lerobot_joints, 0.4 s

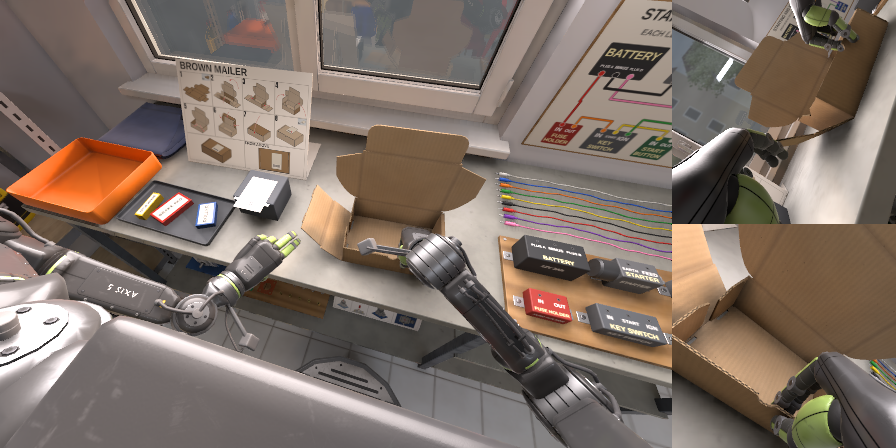R joints 27 20 -52 123 5 -100 53, 402 -52 60, -1 -1 -100, 100 5 -1, 0, tips 14 39 124, 22 51 126, 5 52 125, -10 43 56, -22 42 51. L joints 54 74 -125 134 -67 -64 96, 342 229 61, 71 5 -70, -60 56 -57, 78, tips 15 -1 124, 24 -94 125, 6 -93 125, -10 -40 66, -21 -39 59. Torso joints 395. Base. Head 16 54. Camera 91 22 594, 56 16 -81, 28 -96 0
{"right_j1.pos": 27.0, "right_j2.pos": 19.5, "right_j3.pos": -52.5, "right_j4.pos": 122.5, "right_j5.pos": 4.8, "right_j6.pos": -100.4, "right_j7.pos": 53.0, "right_grip.pos": 0, "right_thumb_x.pos": 13.7, "right_thumb_y.pos": 39.2, "right_thumb_z.pos": 123.6, "right_index_x.pos": 22.2, "right_index_y.pos": 51.2, "right_index_z.pos": 125.7, "right_middle_x.pos": 5.4, "right_middle_y.pos": 52.1, "right_middle_z.pos": 124.7, "right_ring_x.pos": -9.8, "right_ring_y.pos": 43.0, "right_ring_z.pos": 56.0, "right_little_x.pos": -22.0, "right_little_y.pos": 41.8, "right_little_z.pos": 50.7, "left_j1.pos": 54.5, "left_j2.pos": 74.3, "left_j3.pos": -124.6, "left_j4.pos": 133.6, "left_j5.pos": -66.8, "left_j6.pos": -64.0, "left_j7.pos": 96.0, "left_grip.pos": 81, "left_thumb_x.pos": 15.1, "left_thumb_y.pos": -0.7, "left_thumb_z.pos": 124.2, "left_index_x.pos": 23.5, "left_index_y.pos": -93.8, "left_index_z.pos": 125.5, "left_middle_x.pos": 6.2, "left_middle_y.pos": -93.0, "left_middle_z.pos": 124.9, "left_ring_x.pos": -10.0, "left_ring_y.pos": -40.4, "left_ring_z.pos": 66.0, "left_little_x.pos": -21.5, "left_little_y.pos": -39.1, "left_little_z.pos": 59.4, "t1.pos": 395.4, "forward.pos": 0.0, "left.pos": 0.0, "turn_left.pos": 0.0, "pan.pos": 16.0, "tilt.pos": 54.3}

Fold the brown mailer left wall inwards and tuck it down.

{"right_j1.pos": 27.0, "right_j2.pos": 19.5, "right_j3.pos": -52.5, "right_j4.pos": 122.5, "right_j5.pos": 4.9, "right_j6.pos": -100.3, "right_j7.pos": 53.0, "right_grip.pos": 0, "right_thumb_x.pos": 17.4, "right_thumb_y.pos": 64.4, "right_thumb_z.pos": 112.4, "right_index_x.pos": 19.1, "right_index_y.pos": 33.6, "right_index_z.pos": 117.1, "right_middle_x.pos": 5.9, "right_middle_y.pos": 47.0, "right_middle_z.pos": 122.6, "right_ring_x.pos": -10.0, "right_ring_y.pos": 42.4, "right_ring_z.pos": 55.8, "right_little_x.pos": -21.3, "right_little_y.pos": 41.0, "right_little_z.pos": 51.4, "left_j1.pos": 57.0, "left_j2.pos": 72.4, "left_j3.pos": -121.4, "left_j4.pos": 131.5, "left_j5.pos": -61.3, "left_j6.pos": -61.1, "left_j7.pos": 95.7, "left_grip.pos": 80, "left_thumb_x.pos": 15.1, "left_thumb_y.pos": -2.2, "left_thumb_z.pos": 124.2, "left_index_x.pos": 23.6, "left_index_y.pos": -93.5, "left_index_z.pos": 125.5, "left_middle_x.pos": 6.1, "left_middle_y.pos": -92.5, "left_middle_z.pos": 124.9, "left_ring_x.pos": -10.1, "left_ring_y.pos": -40.5, "left_ring_z.pos": 65.5, "left_little_x.pos": -20.9, "left_little_y.pos": -39.1, "left_little_z.pos": 58.7, "t1.pos": 395.5, "forward.pos": 0.0, "left.pos": 0.0, "turn_left.pos": 0.0, "pan.pos": 16.0, "tilt.pos": 54.3}
